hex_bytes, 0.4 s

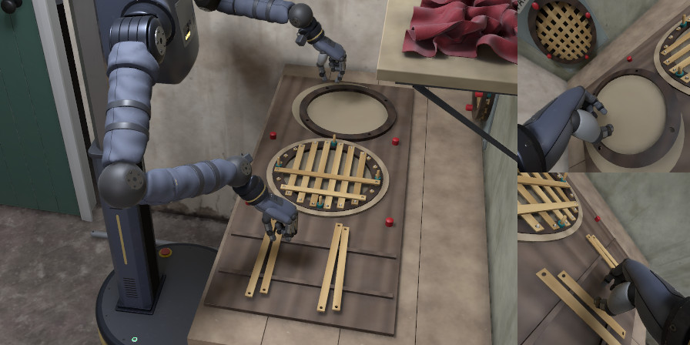R 46 1217 1238, 0 99 -14, 100 0 -3, 11, tips 15 28 125, 15 65 126, 7 44 74, -10 40 66, -22 40 59. L 217 1160 1876, 0 100 0, -98 0 21, 12, tips 15 -28 124, 15 -66 126, 6 -44 74, -10 -40 66, -21 -39 60. Base. Camera 1285, 0 63 77, 100 1 0

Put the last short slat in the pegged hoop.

6FA76D8C98527F89D2E20800800800800800800800800800800800800800800800800800800800800800E05800800800800800800800800800800800800800800800800800800
